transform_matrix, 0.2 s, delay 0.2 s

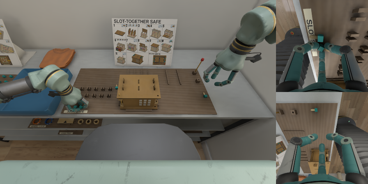R 423 -336 197, 0 0 -100, -86 51 0, 28, tips 0 -22 147, 19 11 147, -19 11 146. L 383 318 20, 1 0 -100, 89 46 1, 18, tips 0 16 146, 15 -9 146, -15 -9 146. Base. Head 0 54. Camera 97 0 561, 58 0 -82, 0 -100 0
right matrix: -0.506 -0.862 0.003 0.423 -0.862 0.506 0.005 -0.336 -0.005 0.000 -1.000 0.197; gripper: 0.028; thumb: 0.000 -0.022 0.147; index: 0.019 0.011 0.147; middle: -0.019 0.011 0.146
left matrix: -0.456 0.890 0.007 0.383 0.890 0.456 0.001 0.318 -0.003 0.007 -1.000 0.020; gripper: 0.018; thumb: 0.000 0.016 0.146; index: 0.015 -0.009 0.146; middle: -0.015 -0.009 0.146
base: 0.000 0.000 0.000
head: -0.001 0.951

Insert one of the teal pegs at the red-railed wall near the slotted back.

right matrix: -0.506 -0.862 0.003 0.423 -0.862 0.506 0.005 -0.336 -0.006 0.000 -1.000 0.197; middle: -0.019 0.011 0.147
left matrix: -0.454 0.891 0.007 0.383 0.891 0.454 -0.001 0.319 -0.004 0.006 -1.000 0.032; gripper: 0.001; thumb: 0.000 0.011 0.144; index: 0.009 -0.005 0.143; middle: -0.009 -0.005 0.143
